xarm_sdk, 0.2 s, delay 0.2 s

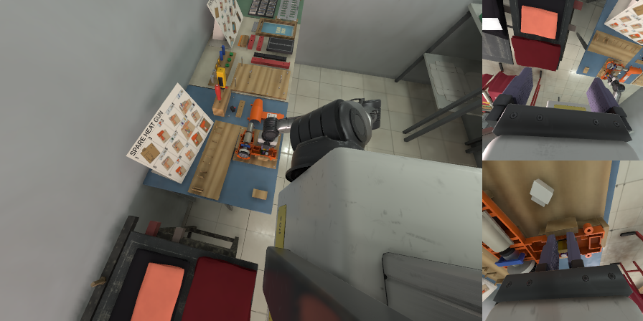R 107 -465 920, 0 3 -100, -100 7 1, 17. L 454 119 1521, 0 0 -100, 0 -100 0, 94. Base. Head -80 69. Camera 170 -55 1711, 6 -36 -93, -98 -17 0
right.set_servo_cartesian([106.7, -464.6, 920.2, 179.7, 1.6, -94.0])
right.set_gripper_position(152)
left.set_servo_cartesian([453.9, 118.5, 1520.8, -180.0, 0.0, 0.0])
left.set_gripper_position(850)
base.move(0.0, 0.0, 0.0)
head.move(-80.0, 68.7)

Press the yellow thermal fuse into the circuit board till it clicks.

right.set_servo_cartesian([106.7, -464.6, 916.3, 179.6, 1.6, -94.0])
right.set_gripper_position(0)
left.set_servo_cartesian([453.8, 118.5, 1520.8, -180.0, 0.0, 0.0])
base.move(-0.1, 0.0, 0.0)
head.move(-79.9, 68.7)
